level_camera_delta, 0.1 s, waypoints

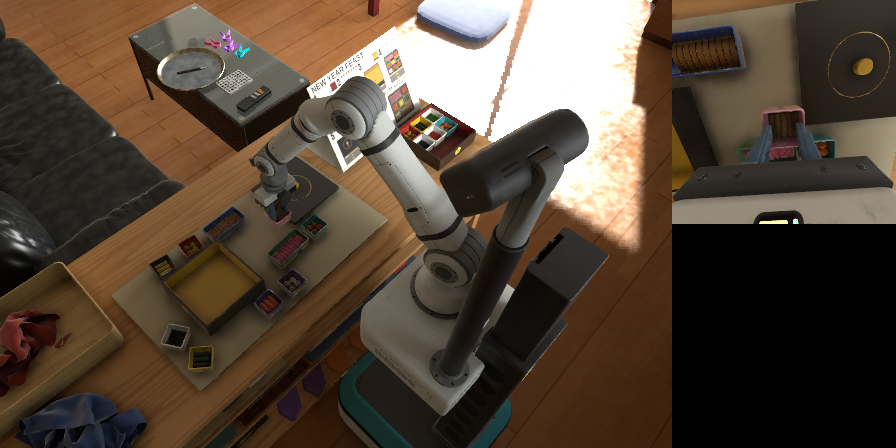R -166 1214 923, -1 100 1, 70 0 71, 34. Base. Camera 1308, 0 81 59, 100 0 0

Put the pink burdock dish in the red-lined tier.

R586476549500501499504 B501500500
